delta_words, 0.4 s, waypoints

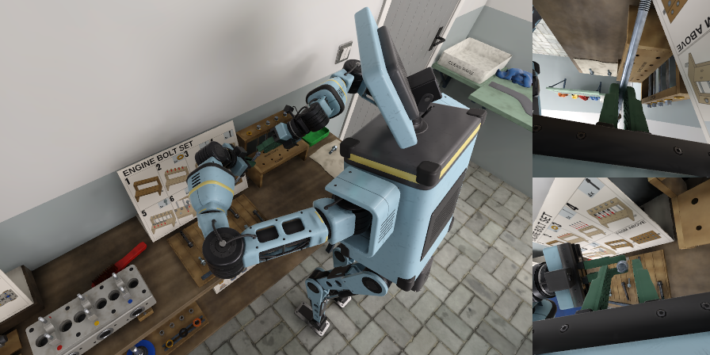R 42 743 762, -73 68 -2, 57 63 53, 30. L -3 792 740, 56 64 53, -61 -11 78, 9. Base. Camera 1002, 5 76 65, 100 -7 0

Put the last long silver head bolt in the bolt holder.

R left 9 down 13 near 5 tipaway 0 L right 0 close 9 B500500500
